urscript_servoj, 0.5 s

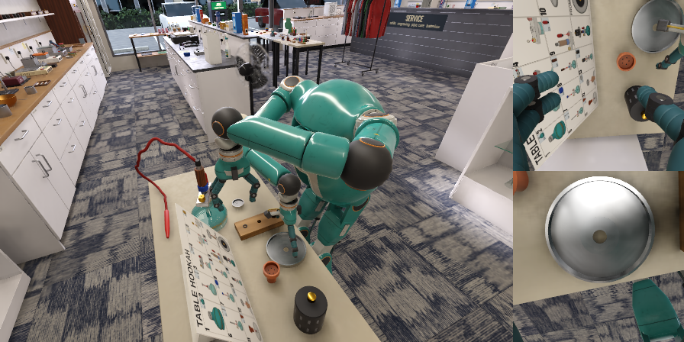R joints 85 0 -78 84 67 -87 -156, 295 176 93, 1 1 -100, -22 -97 -1, 126, tips 0 -94 133, 12 93 134, -12 93 134. L joints 106 66 -74 100 -76 94 -132, 478 196 352, 1 0 -100, -99 17 -1, 74, tips 0 46 146, 12 -45 146, -12 -45 147. Torso joints 463. Base. Camera 614 698 818, -30 -76 -58, -92 40 -4
servoj([1.4907, -0.0077, -1.3696, 1.4657, 1.1758, -1.5256, -2.7214]) # right
rq_move(0) # right
set_thumb([0.000, -0.094, 0.133]) # right
set_index([0.012, 0.093, 0.134]) # right
set_middle([-0.012, 0.093, 0.134]) # right
servoj([1.8497, 1.1598, -1.2856, 1.7460, -1.3212, 1.6406, -2.3049]) # left
rq_move(105) # left
set_thumb([0.000, 0.046, 0.146]) # left
set_index([0.012, -0.045, 0.146]) # left
set_middle([-0.012, -0.045, 0.147]) # left
set_torso([0.463])
set_base([0.000, 0.000, 0.0000])

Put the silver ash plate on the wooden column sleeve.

servoj([1.4247, -0.0321, -1.4413, 1.3814, 1.1255, -1.4496, -2.7619]) # right
rq_move(104) # left
set_index([0.012, -0.045, 0.147]) # left
set_base([0.000, 0.000, 0.0003])
